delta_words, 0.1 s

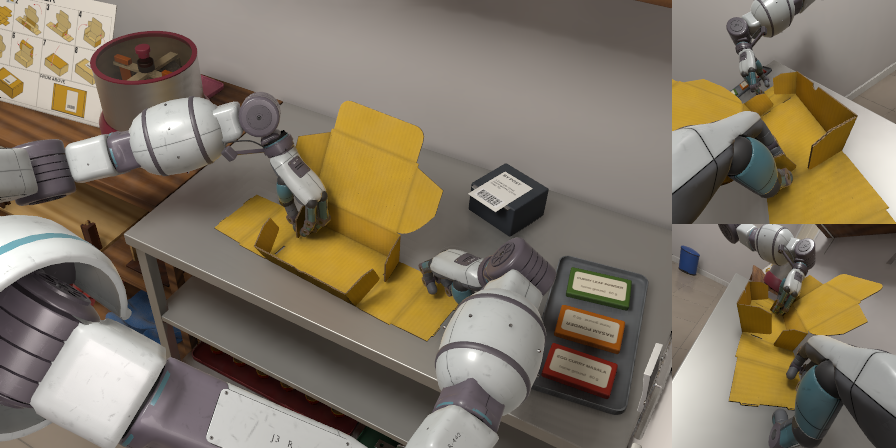R 183 1071 976, -8 99 12, -51 -14 85, 34, tips 23 21 139, 23 96 140, 9 54 93. L -91 1062 1193, -3 100 0, -82 -3 58, 0, tips 22 -49 152, 26 -66 154, 6 -65 152. Base. Camera 1085, -1 66 75, 100 2 0

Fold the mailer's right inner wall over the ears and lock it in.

R right 1 down 11 away 2 tipaway 0 open 1t500500500i500500500m500500500 L left 1 down 19 away 2 tipleft 1t503472488i503518492m500504498 B500500500
